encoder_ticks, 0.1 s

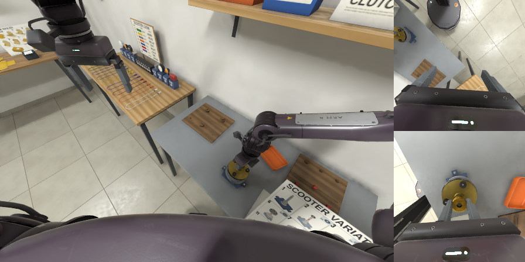R joints 100 45 -124 117 -62 -6 -59, 392 -192 161, 0 0 -100, 60 -80 0, 33. L joints -17 146 35 99 -83 52 129, 450 280 529, 0 0 -100, 0 100 0, 110. Torso joints 902. Base. Camera 132 4 755, 60 3 -80, 6 -100 0
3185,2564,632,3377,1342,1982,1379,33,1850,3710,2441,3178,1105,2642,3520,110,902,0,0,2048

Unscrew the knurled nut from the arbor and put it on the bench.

3180,2561,638,3376,1333,1978,1070,23,1850,3708,2441,3181,1106,2639,3523,110,903,0,0,2048
